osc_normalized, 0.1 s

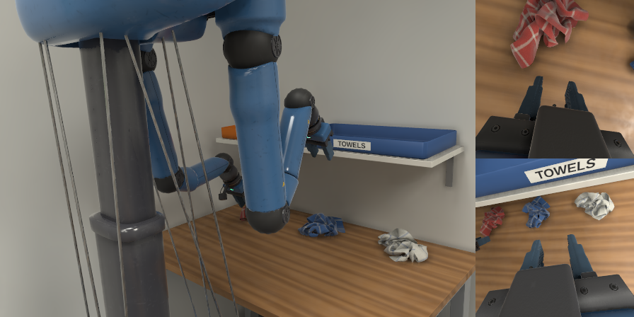R 482 -112 368, 66 13 -74, 9 -99 -10, 40. L 586 318 98, 50 0 -86, 0 -100 0, 38. Camera -565 -806 623, 69 69 -20, 70 -71 -5

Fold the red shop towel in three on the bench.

[0.000, 0.000, 0.000, 0.000, 0.000, 0.000, 0.14, 0.070, -0.023, -0.063, 0.006, -0.050, 0.000, 0.26]
